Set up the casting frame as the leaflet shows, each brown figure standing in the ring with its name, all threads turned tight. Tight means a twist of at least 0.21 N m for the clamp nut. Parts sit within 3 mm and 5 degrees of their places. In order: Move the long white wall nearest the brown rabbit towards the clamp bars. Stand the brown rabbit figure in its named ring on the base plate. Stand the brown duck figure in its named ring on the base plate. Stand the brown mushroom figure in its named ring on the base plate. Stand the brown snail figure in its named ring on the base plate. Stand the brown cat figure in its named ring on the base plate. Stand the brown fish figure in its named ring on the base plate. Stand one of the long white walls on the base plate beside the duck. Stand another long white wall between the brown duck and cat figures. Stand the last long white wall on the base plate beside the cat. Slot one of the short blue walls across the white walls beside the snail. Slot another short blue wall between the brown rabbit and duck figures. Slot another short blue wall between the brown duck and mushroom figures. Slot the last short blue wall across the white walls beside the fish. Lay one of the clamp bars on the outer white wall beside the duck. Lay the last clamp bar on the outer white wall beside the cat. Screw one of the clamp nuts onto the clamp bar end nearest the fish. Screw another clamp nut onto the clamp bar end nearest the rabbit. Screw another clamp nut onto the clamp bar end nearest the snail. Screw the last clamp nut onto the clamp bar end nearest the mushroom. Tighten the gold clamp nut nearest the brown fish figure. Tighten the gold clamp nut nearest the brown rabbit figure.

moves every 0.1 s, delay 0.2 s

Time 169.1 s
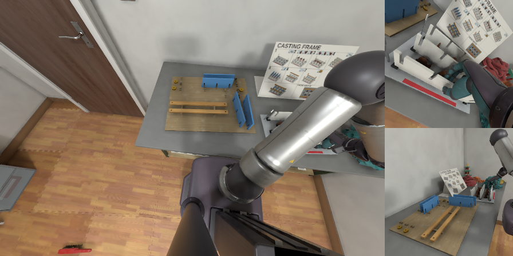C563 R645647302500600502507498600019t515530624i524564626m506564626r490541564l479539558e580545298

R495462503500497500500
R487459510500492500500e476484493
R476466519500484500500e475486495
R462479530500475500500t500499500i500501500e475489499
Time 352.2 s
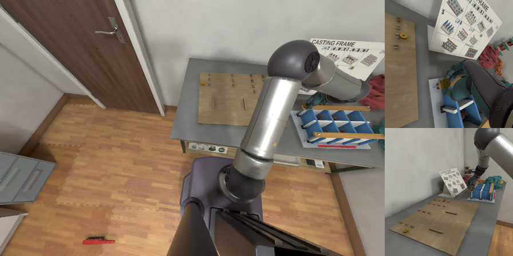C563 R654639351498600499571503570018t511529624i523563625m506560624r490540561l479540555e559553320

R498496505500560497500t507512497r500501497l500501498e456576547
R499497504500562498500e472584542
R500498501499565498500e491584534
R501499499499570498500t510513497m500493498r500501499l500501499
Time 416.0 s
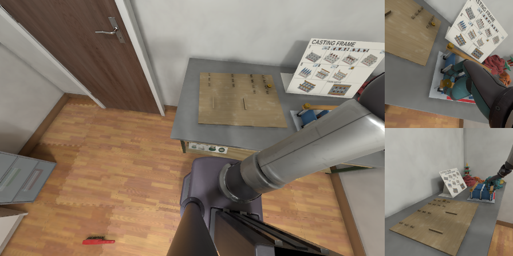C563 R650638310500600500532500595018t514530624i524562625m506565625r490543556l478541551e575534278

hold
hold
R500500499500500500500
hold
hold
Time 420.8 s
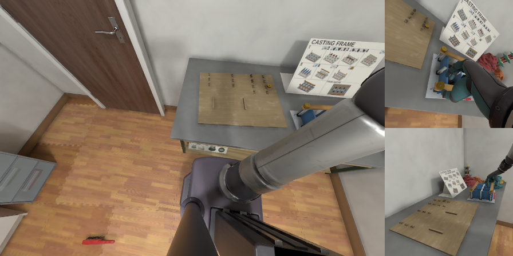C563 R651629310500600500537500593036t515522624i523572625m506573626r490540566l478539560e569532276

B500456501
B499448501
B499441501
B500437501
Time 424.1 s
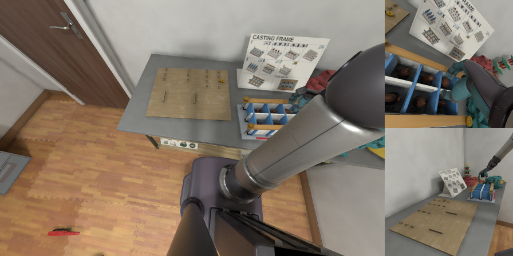C563 R620629346500600500530500595037t515521624i523573625m506573626r490540566l478539560e555528277

R437499568501496500500
R437499568500496500500
R437499568500496500500
R437499568501496500500
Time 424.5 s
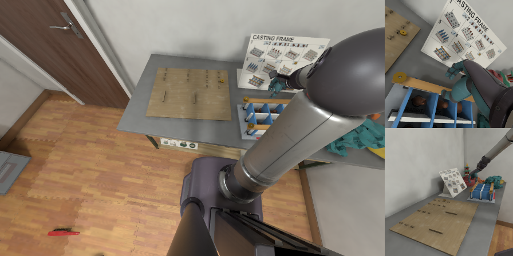C563 R600629368500600500526500596037t515521624i523573625m506573626r490540566l478539560e551529282

R436500568501496500500e473515539
R437505567501496500500
R437512567500496500500
R438526567500496500500
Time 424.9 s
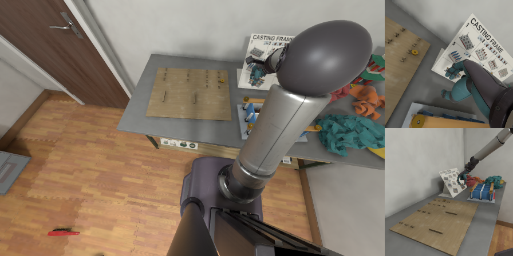C563 R581629390500600500522500598037t515521624i523573625m506573626r490540566l478539560e545532293

R440539564501496500500
R446549557501496500500
R455550547
R469541532501498500500
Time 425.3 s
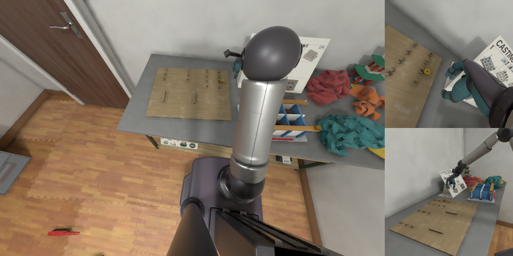C563 R562638411500600499518501598037t515521624i523573625m506573626r490540566l478539560e536541309

R482529519
R492516508
hold
hold
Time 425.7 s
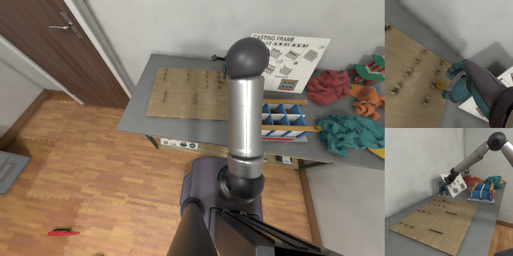C564 R553650422500600499515501599037t515521624i523573625m506573626r490540566l478539560e531552321

hold
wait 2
R501499499
hold
hold
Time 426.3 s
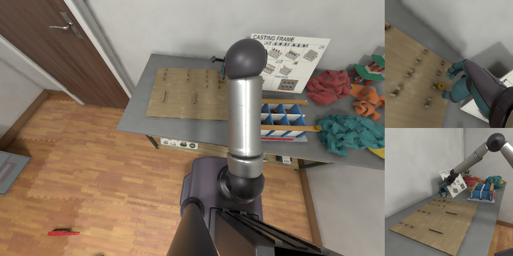C563 R552652422500600500515500599037t515521624i523573625m506573626r490540566l478539560e531553322

hold
hold
R502499499
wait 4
R502503499
R502508498
R503518498500500501500
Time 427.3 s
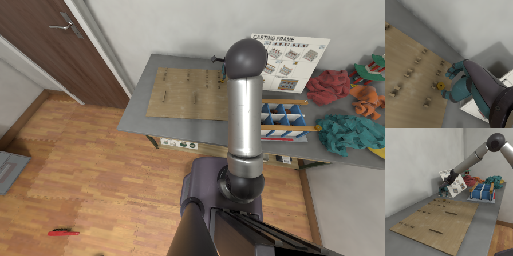C563 R552651422500600500515500599037t515521624i523573625m506573626r490540566l478539560e531553322

R502525498
R502525499
R501520499
R501512499
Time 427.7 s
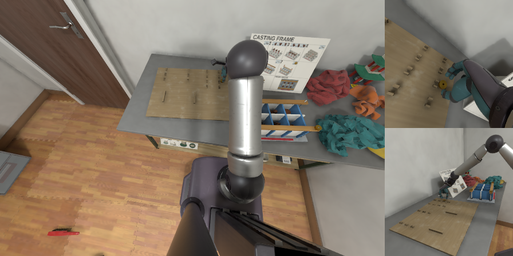C563 R553657422500600500515500599037t515521624i523573625m506573626r490540566l478539560e533555324

hold
hold
Rt500505500i500496500m500494499
hold
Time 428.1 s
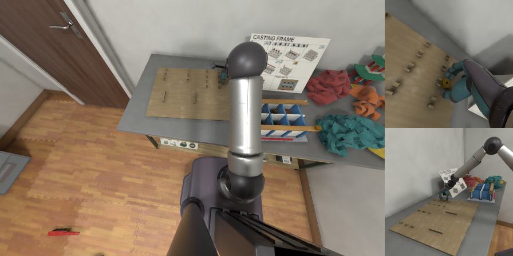C563 R553661422500600500515500599037t515521624i523573625m506573626r490540566l478539560e534557325

Ri500496500
Rt500504500i500496500m500496500
Rt500504500i500496500m500496500
Rt500504500i500496500m500496500
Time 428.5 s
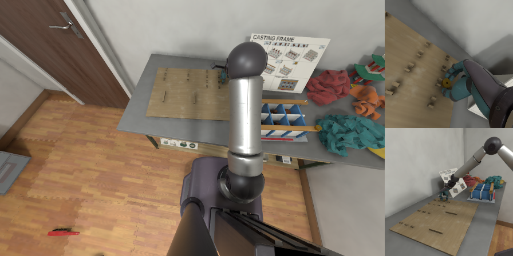C563 R553661422499600500515500599028t515525624i523569625m506567625r490540566l478539560e534557326

Rt500499500i500496500m500496500
Ri500498500m500501500
Rt501505499m500499500
Rt501512497i500498499m500497498r500500497l501500498
Rt501514497i499497499m500495498
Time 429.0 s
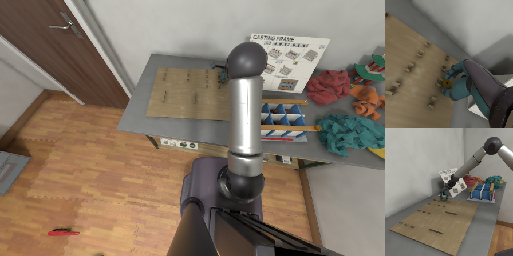C563 R553661422500600500515500599024t515526625i524565625m506564625r490540566l478539560e534557325

Rt501509498m500496498l501501497
Ri499495499m500495499r500500497l501501497
hold
Rt500508498r500500497l500500498
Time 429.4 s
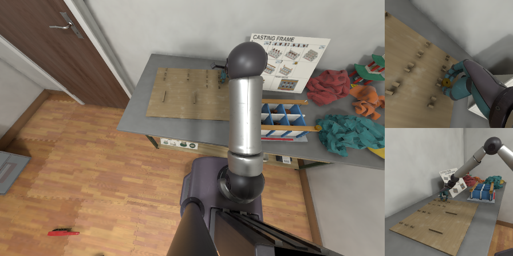C563 R553661422500600500515500599021t515529624i523566625m506564625r490540563l479539558e534557326

Rt500509498r500501497l500500498
Rl500500498
Rr500501497l500501498
Rt500510498m499495498l500501498
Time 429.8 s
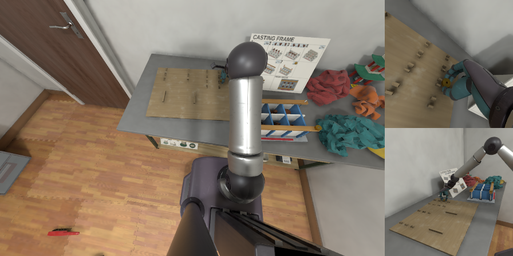C563 R553661422500600500515500599021t516529624i523565625m507564625r490540560l479540555e534557325

Rr500501498l500501498
hold
R501498499t500511497i499494498m500495498r500501499l500501499
R503493498r500501499
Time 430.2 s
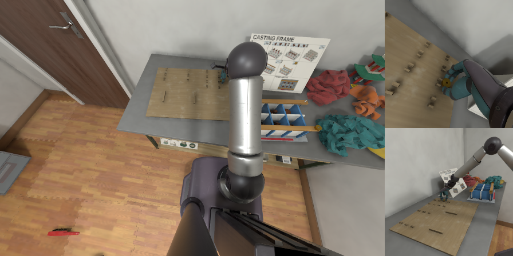C563 R553661422500600500515500599020t515529624i523565625m506564625r490542557l478541552e534557325

R508484495
R519467488
R533450480500499500500e515471474
R550438470500498500500
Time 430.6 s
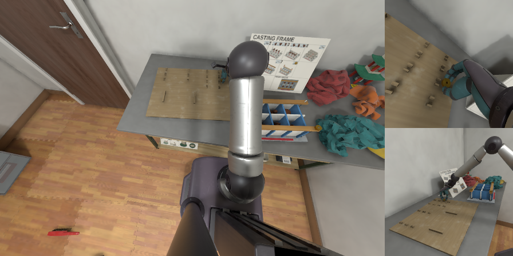C564 R554659421500600500515500599020t515529624i523565625m506563625r490543556l478542551e534556325

R564434462
R573441457500498500500t499512497
R578453454500498500500
R579470453499497500500
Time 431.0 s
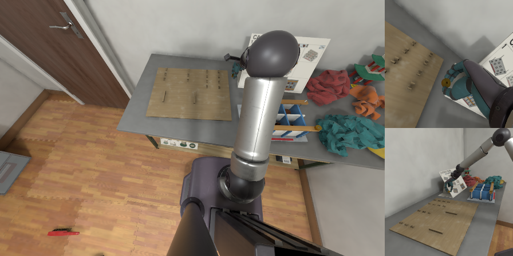C563 R569641413500600500514500599020t515529624i523565625m506563625r490543556l478542551e541546315

R580484453m500494498
R580493452500497500500
R580497452t501510497i500495499m500495498e539499481
R580498452500498500500t500508498i500496499m500496498e537502484
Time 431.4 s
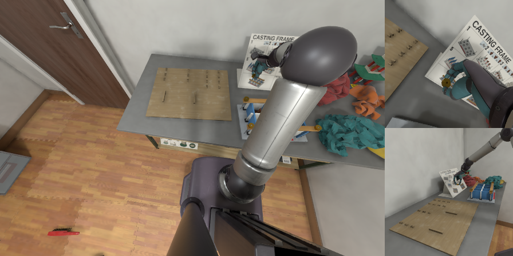C563 R594631398500600500512500599020t514529624i523565625m506564625r490543556l478542551e554539303

R580499452500498500500e537505487
R580499453500498500500
R580499452500498500500
R579499453500498500500
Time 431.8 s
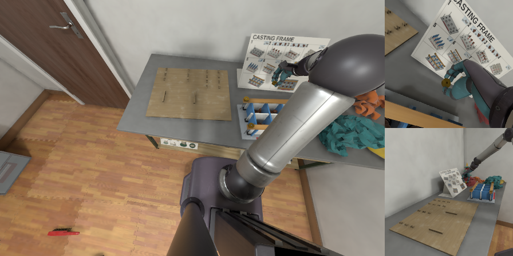C563 R619631383500600500509500600020t514529624i524565625m506564625r490543556l478542551e566538297

R576499454500498500500
R567499459500498500500
R556499466
R539500476
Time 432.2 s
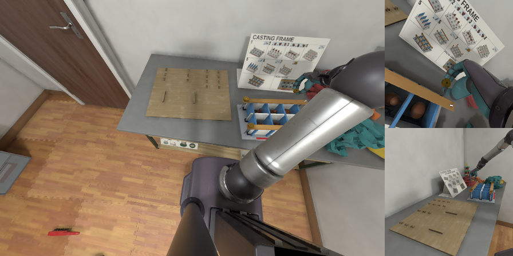C563 R643631368500600500507500600020t514529624i524565625m506564625r490543556l478542551e578542293

R523500485500499499500
R511500492
R504499496t501508498
hold
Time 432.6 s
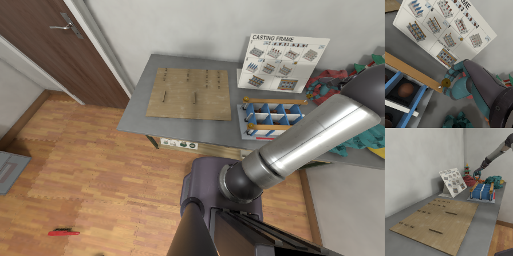C563 R655631361500600500505500600020t514529624i524565625m506564625r490543556l478542551e587547291

hold
hold
hold
hold
R498499499
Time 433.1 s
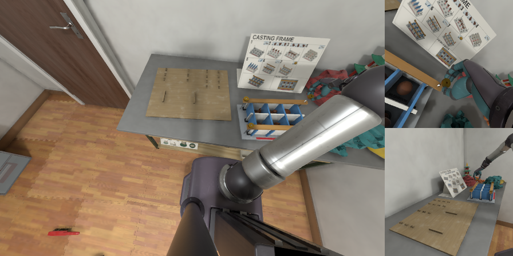C563 R656631360500600500505500600021t515529624i524565625m506564625r490543556l478542551e587547291

R497499499
hold
hold
hold
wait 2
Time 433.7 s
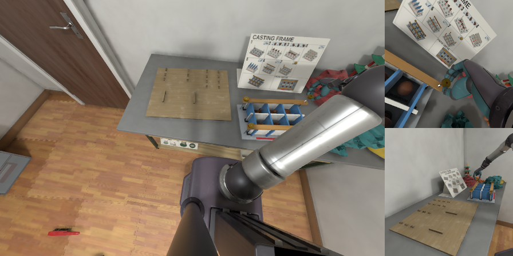C563 R656631360500600500505500600021t515529624i524565625m506564625r490543556l478542551e587547291

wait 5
R497503498
R496506496501500501500
R495508495
R495507495
R496505497
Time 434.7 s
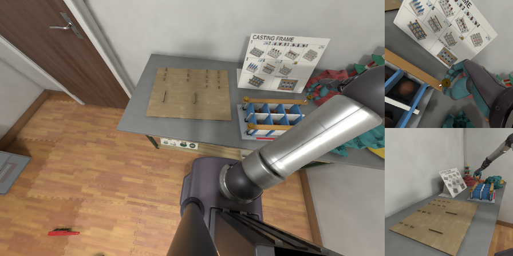C563 R655633360500600500505500600021t515529624i524565625m506564625r490543556l478542551e587547291

hold
hold
hold
hold
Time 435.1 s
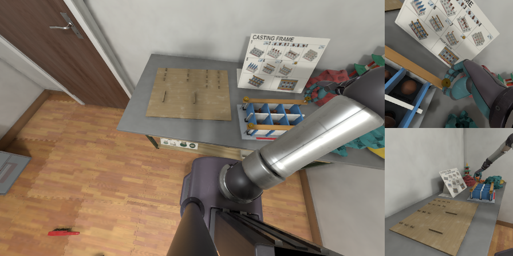C563 R654634359500600500505500600021t515529624i524565625m506564625r490543556l478542551e587546290

hold
R500500500
R500501500
R501502500
R500503500
R500503500
R499503499
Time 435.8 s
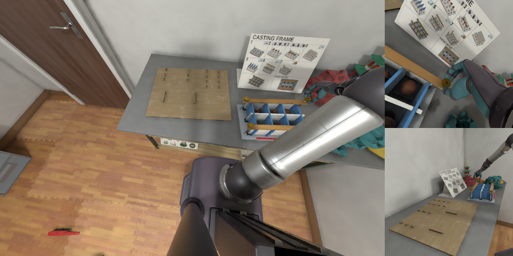C563 R654635359500600500505500600021t515529624i524565625m506564625r490543556l478542551e588547290

R499503499
R498503499
R498503499
Rt502508498i499495499m500497499
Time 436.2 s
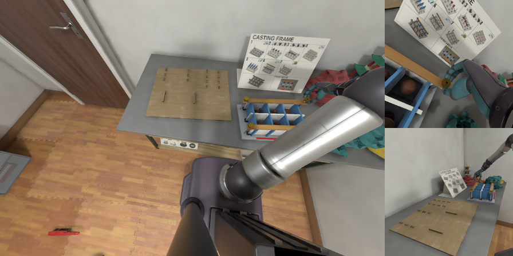C563 R654636359500600500505500600021t515529624i524565625m506564625r490543556l478542551e588547291

R499501499
hold
R499498499
Rt501509498m500496499
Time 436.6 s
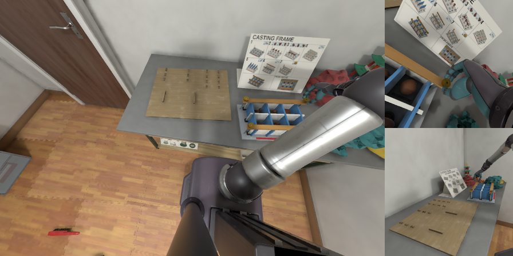C563 R654637359500600500505500600021t515529624i524565625m506564625r490543556l478542551e588547291

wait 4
R497498499499522500500
R497498499499544499500t501510497
R497497500499558499500
R497497500500560499500t502511497i499494498m500495498
R498496500501556499500t502512497m500494498
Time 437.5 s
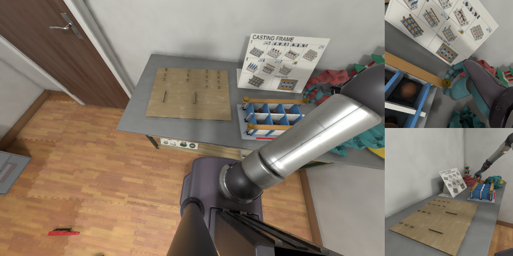C563 R654637359499600499523501597021t515529624i524565625m506564625r490543556l478542551e584545292

R498496500501552499500
R498496501501548498500t503512497e439519557
R498496501500547498500
R498496501500550499500
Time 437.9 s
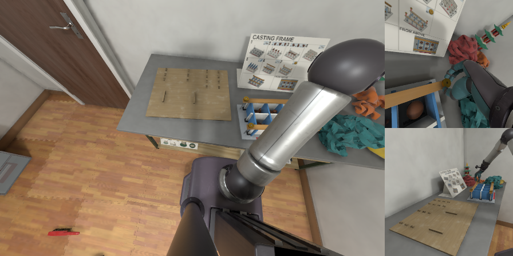C563 R654637359499600499575501566020t514530624i524565625m506565625r490543556l478542551e567542303

R498496502500554499500
R498497501500561498500
R498498501499567498500
R498499500499571498500
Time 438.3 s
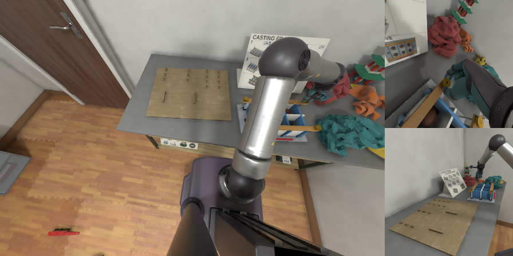C563 R654637359498600500598502519020t515530624i524565625m506565625r490543556l478542551e551554322

R498499499499573498500
R499499499499574499500
R499499498499571499500t502508498i499495499m500495498
R500498499499556500500t500503499i500498499m500498499
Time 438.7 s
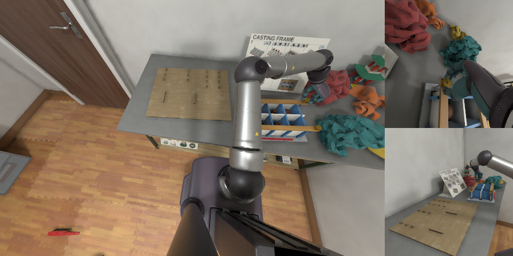C563 R654637359499600501586501448020t515530624i524566625m506565626r490543556l478542551e547576337

R500498499498534500500t500499500i500501500m500501500
R499497498499499501500t500497500i500503500m500503500e502504501
R499497498500468501500t501495500i500505500m500505500e461488504
R498497497500444501500t501494500i500506500m500506500r500500503l501498502
